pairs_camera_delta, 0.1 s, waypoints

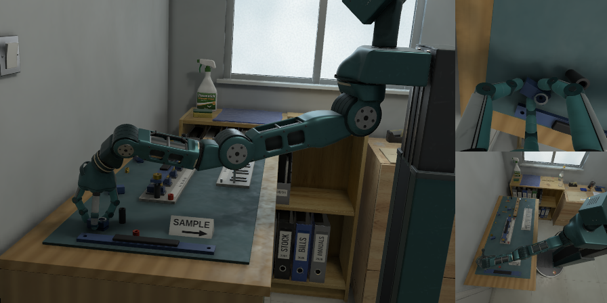R -340 177 1260, -14 94 30, 94 23 -27, 29, tips 0 -25 152, 19 11 151, -19 11 151. Base. Camera 1409, 5 -96 -27

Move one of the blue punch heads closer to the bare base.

position x=-2 y=-2 z=+0 rotation rx=+0.0 ry=+0.0 rz=+0.1 grip=+5 thumb thumb_x=+0 thumb_y=-1 thumb_z=+1 index index_x=+3 index_y=+2 index_z=+1 middle middle_x=-3 middle_y=+2 middle_z=+1 | base forward=+0 left=+0 turn_left=+0.0
